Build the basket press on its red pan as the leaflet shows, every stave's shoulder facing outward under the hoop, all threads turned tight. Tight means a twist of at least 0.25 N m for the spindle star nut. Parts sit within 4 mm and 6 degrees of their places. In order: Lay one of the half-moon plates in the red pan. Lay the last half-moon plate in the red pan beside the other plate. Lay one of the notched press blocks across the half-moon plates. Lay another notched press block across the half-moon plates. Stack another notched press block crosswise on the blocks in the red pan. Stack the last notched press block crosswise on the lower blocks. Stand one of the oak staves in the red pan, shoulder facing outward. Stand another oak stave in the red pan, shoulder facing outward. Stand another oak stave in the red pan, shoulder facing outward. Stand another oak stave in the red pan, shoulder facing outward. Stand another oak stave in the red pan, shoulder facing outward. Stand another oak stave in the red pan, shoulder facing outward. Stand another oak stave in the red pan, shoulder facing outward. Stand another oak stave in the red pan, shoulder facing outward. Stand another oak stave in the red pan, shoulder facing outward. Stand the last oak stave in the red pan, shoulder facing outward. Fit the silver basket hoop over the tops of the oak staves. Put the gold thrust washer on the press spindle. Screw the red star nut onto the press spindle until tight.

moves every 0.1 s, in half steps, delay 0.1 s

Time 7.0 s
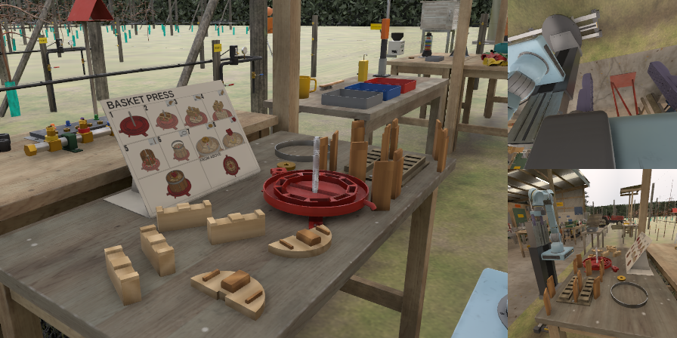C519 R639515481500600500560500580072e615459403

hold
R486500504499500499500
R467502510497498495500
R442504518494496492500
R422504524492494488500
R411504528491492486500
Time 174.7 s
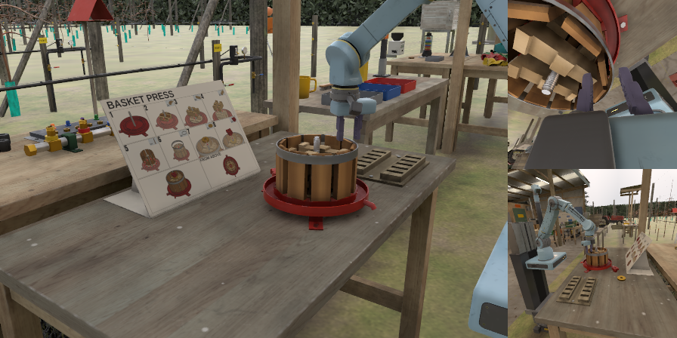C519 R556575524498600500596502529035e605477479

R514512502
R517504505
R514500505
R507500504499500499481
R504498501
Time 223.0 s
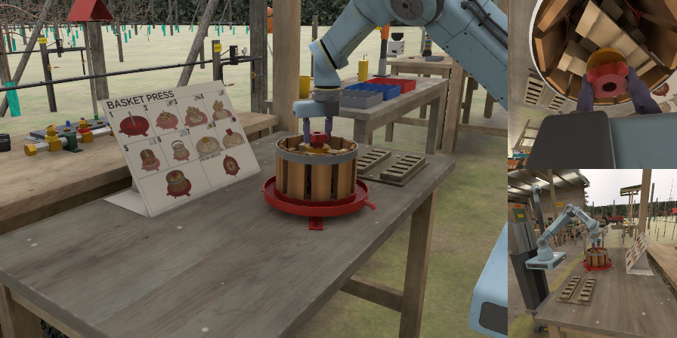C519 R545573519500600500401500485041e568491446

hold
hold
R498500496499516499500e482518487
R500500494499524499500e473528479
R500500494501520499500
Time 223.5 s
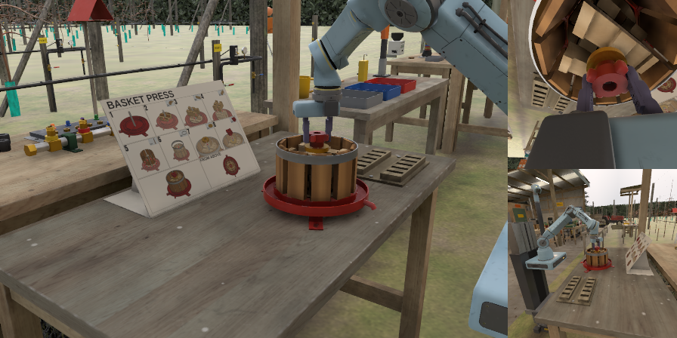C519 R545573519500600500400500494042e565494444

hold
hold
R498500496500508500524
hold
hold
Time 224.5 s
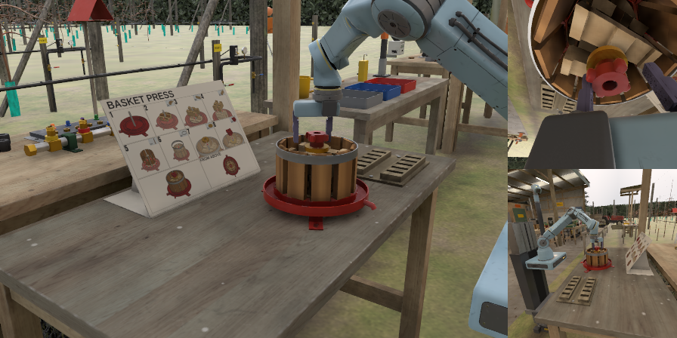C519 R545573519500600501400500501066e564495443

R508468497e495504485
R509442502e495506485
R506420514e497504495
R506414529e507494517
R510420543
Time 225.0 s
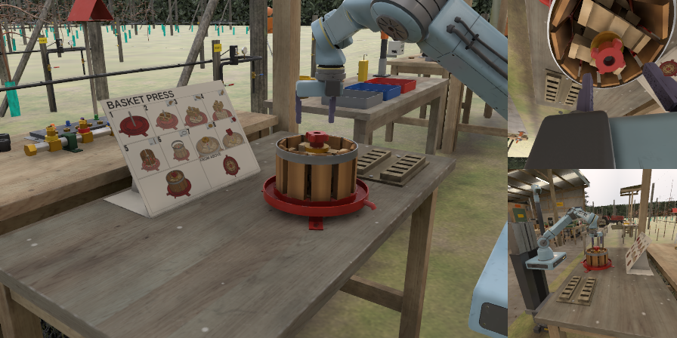C519 R547557521500600501400500500066e564496441

R511438542
R507458528
R502478513
hold
hold
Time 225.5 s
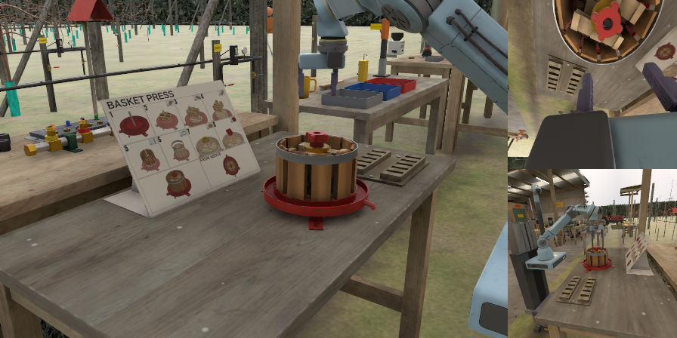C519 R549546528500600500400500500066e567493448

hold
hold
hold
hold
hold
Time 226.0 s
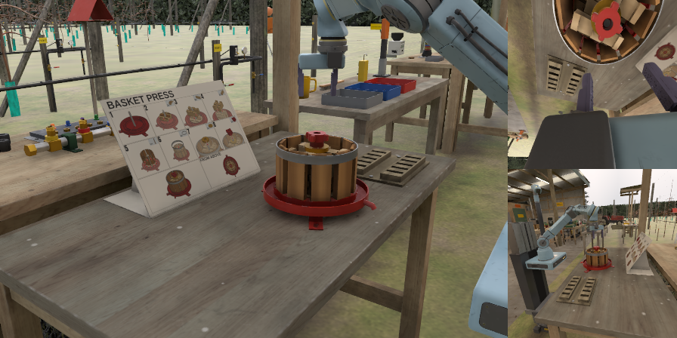C519 R548547528500600500400500500066e567493447

hold
hold
hold
hold
hold
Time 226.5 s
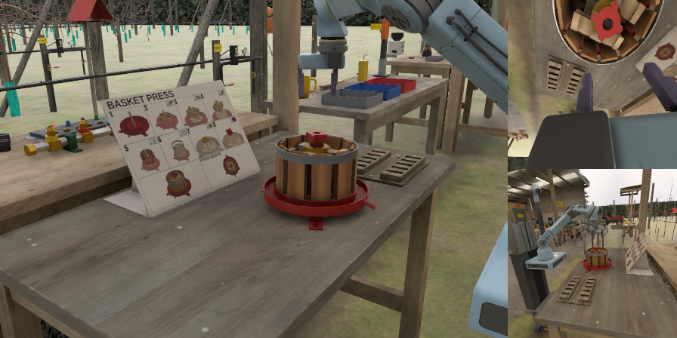C519 R548547528500600500400500500066e567493447

done
